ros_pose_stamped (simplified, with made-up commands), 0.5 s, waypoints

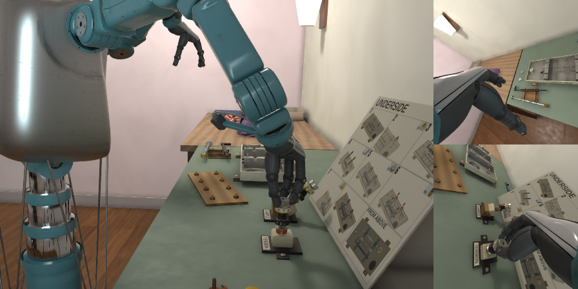R 159 -725 97, 0 0 -100, 100 3 0, 15, tips 16 30 124, 24 60 125, 6 61 125. L 464 -91 347, 0 0 -100, -100 0 0, 96, tips 15 12 123, 21 -106 124, 4 -106 125. Base. Camera -416 -1132 332, 69 70 -19, 72 -70 2
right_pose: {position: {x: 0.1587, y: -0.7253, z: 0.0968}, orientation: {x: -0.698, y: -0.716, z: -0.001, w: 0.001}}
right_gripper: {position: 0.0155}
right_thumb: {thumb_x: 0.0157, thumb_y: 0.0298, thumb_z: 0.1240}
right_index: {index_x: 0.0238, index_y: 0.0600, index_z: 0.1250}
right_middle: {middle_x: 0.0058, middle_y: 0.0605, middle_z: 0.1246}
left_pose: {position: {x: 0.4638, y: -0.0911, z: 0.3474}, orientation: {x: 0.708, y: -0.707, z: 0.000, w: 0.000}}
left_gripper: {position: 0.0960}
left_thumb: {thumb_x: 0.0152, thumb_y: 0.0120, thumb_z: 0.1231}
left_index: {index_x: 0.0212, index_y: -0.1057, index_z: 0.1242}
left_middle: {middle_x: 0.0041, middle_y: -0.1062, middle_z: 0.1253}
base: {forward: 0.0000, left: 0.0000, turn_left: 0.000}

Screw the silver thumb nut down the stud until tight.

right_pose: {position: {x: 0.1592, y: -0.7257, z: 0.0967}, orientation: {x: -0.743, y: -0.669, z: -0.001, w: 0.001}}
right_gripper: {position: 0.0005}
right_thumb: {thumb_x: 0.0168, thumb_y: 0.0481, thumb_z: 0.1180}
right_index: {index_x: 0.0217, index_y: 0.0499, index_z: 0.1209}
right_middle: {middle_x: 0.0058, middle_y: 0.0514, middle_z: 0.1206}
left_pose: {position: {x: 0.4639, y: -0.0912, z: 0.3473}, orientation: {x: 0.708, y: -0.707, z: 0.000, w: 0.000}}
base: {forward: 0.0000, left: 0.0001, turn_left: 0.000}
